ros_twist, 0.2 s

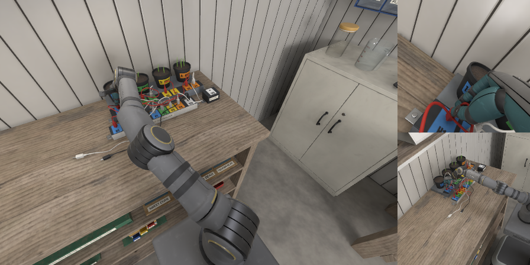R 716 121 77, 10 24 -96, 99 1 11, 0, tips 15 33 105, 14 46 106, 5 37 55. Base. Head -30 49. Camera 5 119 569, 57 -34 -75, -51 -86 0

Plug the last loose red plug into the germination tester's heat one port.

twist: {linear: {x: -0.002, y: 0.001, z: 0.008}, angular: {x: 0.00, y: 0.00, z: 0.00}}
gripper: {position: 0.000}
thumb: {thumb_x: 0.000, thumb_y: 0.000, thumb_z: 0.000}
index: {index_x: 0.000, index_y: 0.000, index_z: 0.000}
middle: {middle_x: 0.000, middle_y: 0.000, middle_z: 0.000}
cmd_vel: {linear: {x: 0.000, y: 0.000}, angular: {z: 0.00}}
head: {pan: 0.00, tilt: 0.00}
